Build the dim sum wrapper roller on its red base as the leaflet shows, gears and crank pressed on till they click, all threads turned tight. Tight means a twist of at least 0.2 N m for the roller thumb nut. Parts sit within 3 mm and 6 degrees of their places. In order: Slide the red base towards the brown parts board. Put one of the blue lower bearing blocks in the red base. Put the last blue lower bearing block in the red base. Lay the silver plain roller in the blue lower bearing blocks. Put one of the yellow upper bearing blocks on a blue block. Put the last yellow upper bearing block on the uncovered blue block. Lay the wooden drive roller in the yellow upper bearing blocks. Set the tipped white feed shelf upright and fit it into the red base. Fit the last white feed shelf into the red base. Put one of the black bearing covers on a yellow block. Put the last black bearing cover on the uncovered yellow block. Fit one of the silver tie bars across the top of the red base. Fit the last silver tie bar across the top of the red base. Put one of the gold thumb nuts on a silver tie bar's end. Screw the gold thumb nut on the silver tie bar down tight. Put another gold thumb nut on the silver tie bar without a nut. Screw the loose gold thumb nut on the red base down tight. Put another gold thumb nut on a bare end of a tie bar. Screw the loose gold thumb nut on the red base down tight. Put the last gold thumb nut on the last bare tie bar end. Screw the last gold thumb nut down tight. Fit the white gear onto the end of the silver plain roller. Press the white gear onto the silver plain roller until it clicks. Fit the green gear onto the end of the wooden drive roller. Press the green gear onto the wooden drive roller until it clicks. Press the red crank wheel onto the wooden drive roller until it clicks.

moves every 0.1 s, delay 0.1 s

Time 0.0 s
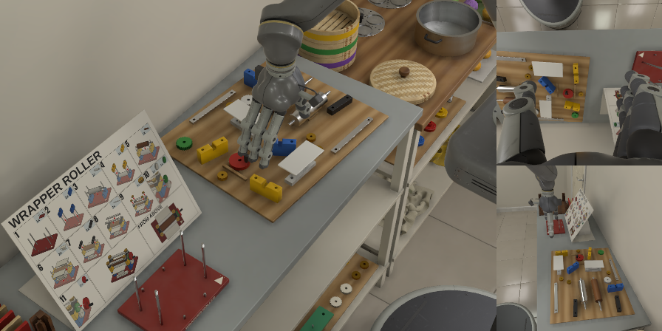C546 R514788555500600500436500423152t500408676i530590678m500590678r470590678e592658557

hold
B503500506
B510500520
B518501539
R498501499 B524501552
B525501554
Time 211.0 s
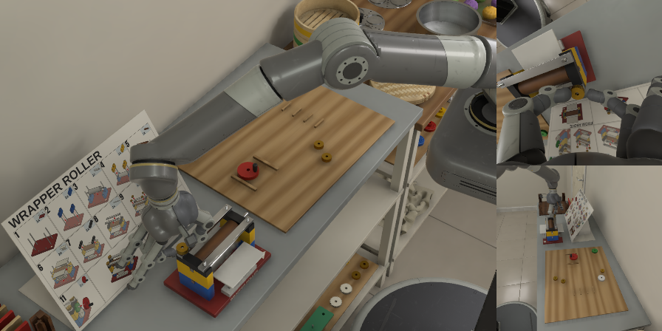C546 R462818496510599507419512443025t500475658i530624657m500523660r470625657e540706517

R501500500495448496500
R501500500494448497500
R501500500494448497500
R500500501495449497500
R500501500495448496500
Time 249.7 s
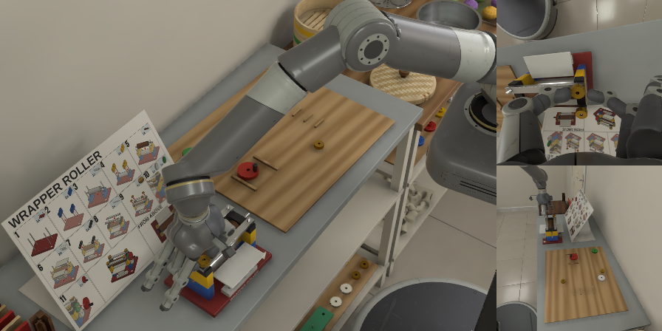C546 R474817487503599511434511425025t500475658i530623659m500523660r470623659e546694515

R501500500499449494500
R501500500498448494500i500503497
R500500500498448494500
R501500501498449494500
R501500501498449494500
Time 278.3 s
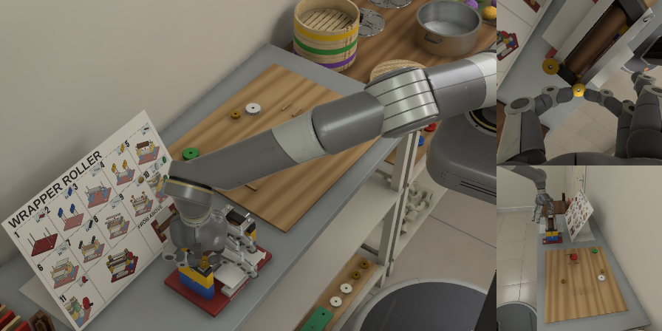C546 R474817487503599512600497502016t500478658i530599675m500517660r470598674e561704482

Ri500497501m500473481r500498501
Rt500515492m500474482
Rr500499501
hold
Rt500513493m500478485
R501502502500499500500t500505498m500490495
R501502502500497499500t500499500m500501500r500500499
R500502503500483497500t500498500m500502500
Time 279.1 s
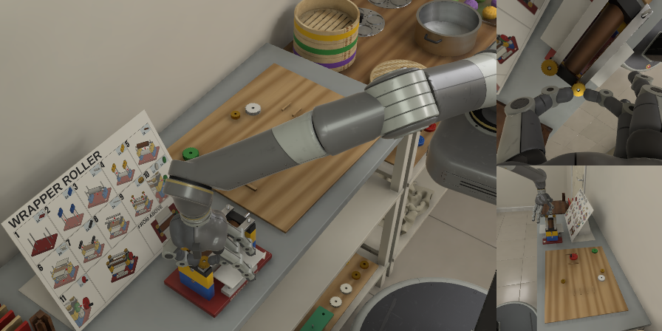C546 R474817487503599511600497500016t500478658i530595676m500517660r470595676e561704481

R500502503499466496500t500497500m500504500
R500502502498457495500t500495500m500505500r500501500
R500501501499456494500t500495500
R500499500499456495500t500497500
R500499500498456495500t500499500i500513493m500502500r500513493
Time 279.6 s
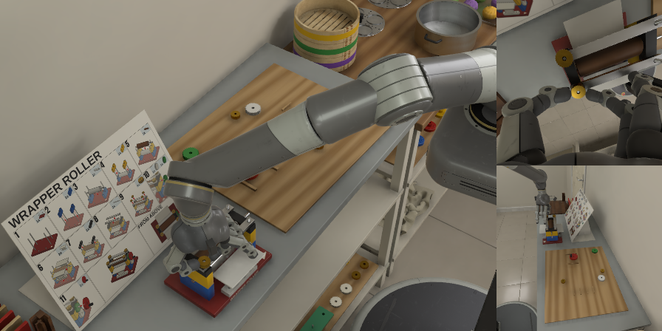C546 R475818488504599512582490556025t500474658i530595676m500522660r470596676e558701487

R500500501498456495500t500501500i500520489m500501500r500517490
R499500500498457495500t500502500r500520487
R500500500499472496500i500515490r500516489
R500499500500489499500i500512491r500511492
Ri500510492r500508494
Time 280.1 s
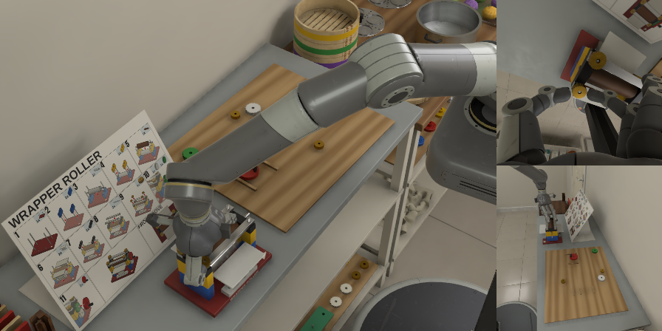C546 R474818488503599512520488597026t500474658i530614665m500523660r470615664e555697494

Rr500505496
Rt500502500i500503497m500497500r500504497
R501500501500502500500t500505500m500495500
R502500502500503500500m500495500
R502500501500503500500t500504500m500495500
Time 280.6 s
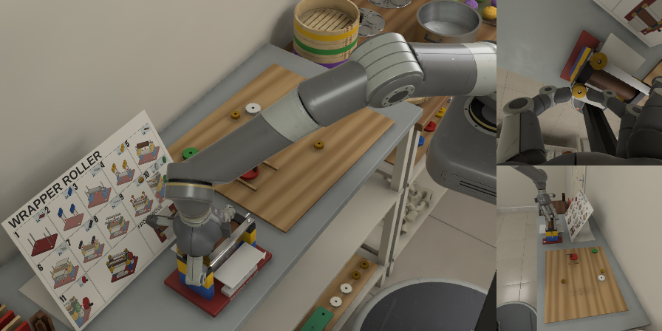C546 R474818488503599512520488597022t500476658i530624657m500521660r470625657e555697493

R501500501500503500500t500499500m500495500
R501501501500508501500t500502498i500498502m500495497r500499501
R501501501500516502500i500496503r500498502
R501501500501521502500t500505498i500495504m500495497r500497503
R500501500501522502500i500496504
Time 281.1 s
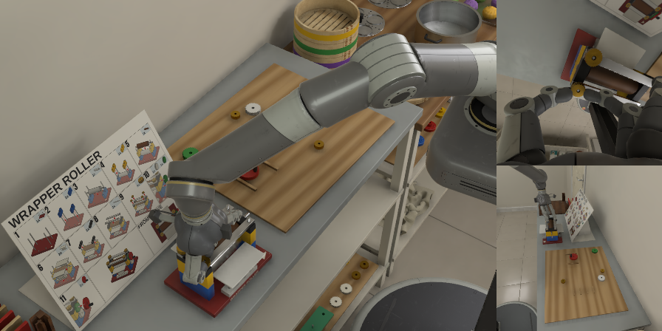C546 R475818488503599511534488593017t500477658i530623658m500517660r470624657e556697492

R500500501501521503500i500497503m500495498r500497502
R500501501501521503500m500495499
R500501502501522502500
R500501502501522502500t500505498m500494498r500496503
R500501502501522503500i500498501m500493496
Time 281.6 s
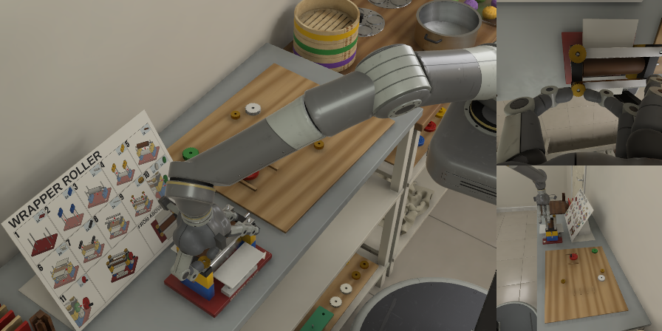C546 R475818487503599512572489569017t500477658i530618663m500517660r470620661e558700488

R501501502501522503500
R501501502501522502500t500506497i500497502m500492496r500497502
R501502503501522502500
R501502503501522502500
R501501502501521502500t500508496i500499501m500491496r500499501
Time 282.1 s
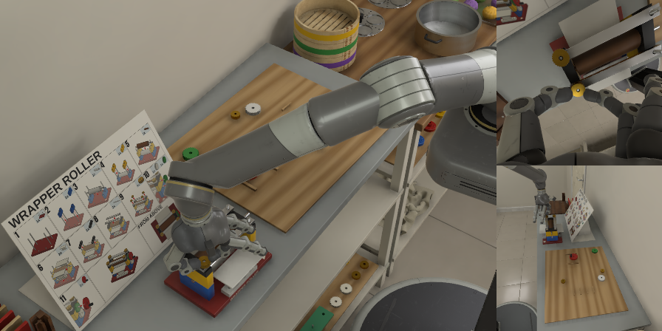C546 R475818487503599512592493538017t500477658i530615664m500517660r470615664e559702485

R501501503500514502500
R501501503500506501500t500509496i500498501m500489495r500498502
hold
Rt500510495i500498501m500488494r500497502
hold
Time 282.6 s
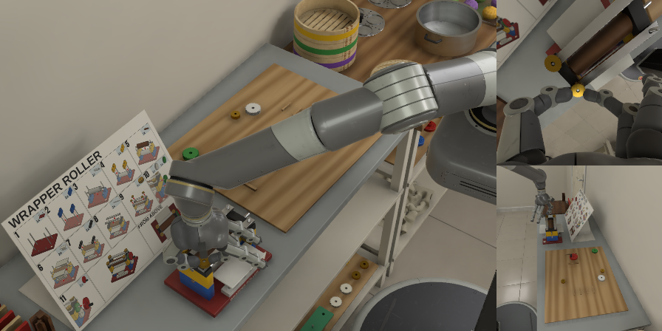C546 R475818487503599511598495517017t500477658i530613666m500517660r470613666e560703483

Rt500511495i500499501m500486493r500498501
hold
R501502503500507500500t500512494i500497502m500485492r500498501
R501502503501514501500i500496502m500484491r500497502
R502502503501512501500t500513493i500496503r500496502
Ri500496503m500483490r500496503
Rt500513493i500496503m500482490r500496503
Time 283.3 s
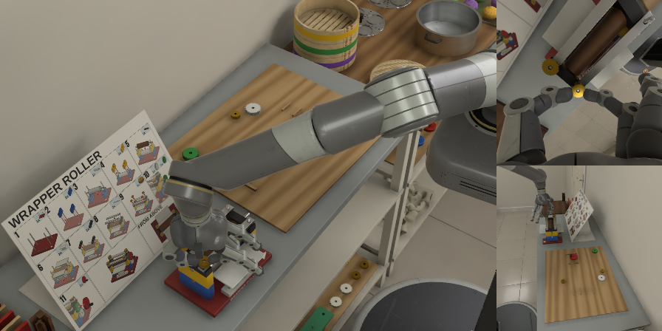C546 R475818487503599512600497503016t500477658i530609669m500517660r470608669e561704481

Rt500514493i500495503r500496503
Rm500481489r500495503
Rt500515492i500496502m500480488
Rt500513493m500482490
Rt500505497i500499500m500492496r500501500
Rt500499500i500502499m500501500r500502499
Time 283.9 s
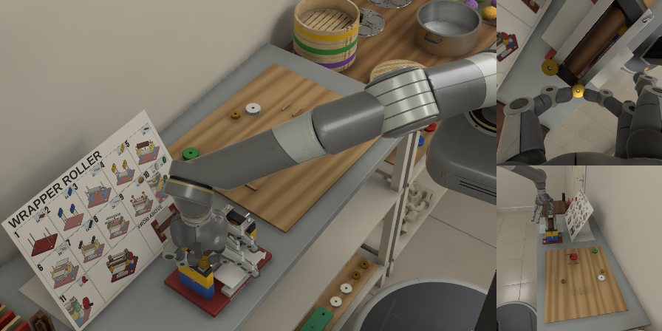C546 R475818487503599512600497503016t500477658i530602673m500517660r470603673e561704481

Rt500498500m500502500
R502501502t500497500m500504500
R501494502t500496500m500505500
R501484502t500491501i500508495m500510500r500509494
R504473506499495500500t500494500i500514491r500514490
R509468514499488500500t500497500i500516489r500515489
